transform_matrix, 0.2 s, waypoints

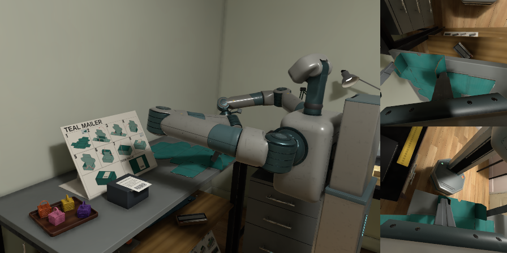R 524 -266 837, -48 27 -83, -18 90 40, 0. L 493 -45 836, 48 -27 -83, -18 90 -40, 0. Camera -251 1096 1369, 60 -75 -27, -77 -63 5
right matrix: -0.856 -0.181 -0.484 0.524 -0.343 0.900 0.270 -0.266 0.387 0.397 -0.832 0.837; gripper: 0.000
left matrix: -0.856 -0.181 0.485 0.493 -0.344 0.899 -0.271 -0.045 -0.387 -0.398 -0.832 0.836; gripper: 0.000

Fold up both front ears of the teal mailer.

right matrix: -0.858 -0.181 -0.481 0.518 -0.336 0.905 0.259 -0.232 0.389 0.384 -0.838 0.808
left matrix: -0.859 -0.183 0.479 0.500 -0.337 0.905 -0.260 -0.078 -0.386 -0.385 -0.838 0.808
